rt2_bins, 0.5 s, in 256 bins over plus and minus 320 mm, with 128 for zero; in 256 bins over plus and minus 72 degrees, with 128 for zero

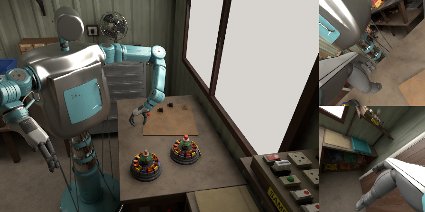R 451 -374 437, 0 0 -100, 100 0 0, 96, tips 15 -12 123, 21 106 124, 4 106 125. L 267 250 119, 0 -1 -100, 71 70 0, 42, tips 15 -18 124, 24 -75 126, 6 -75 125. Base. Camera 1038 -567 960, -51 67 -54, 79 62 2

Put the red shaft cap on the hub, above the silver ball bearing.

0 128 128 128 128 128 128 0 128 128 128 128 128 128 128 128 128 100 173 116 127 128 47 141 128 128 128 128 128 128 128 128 128 128 128 128
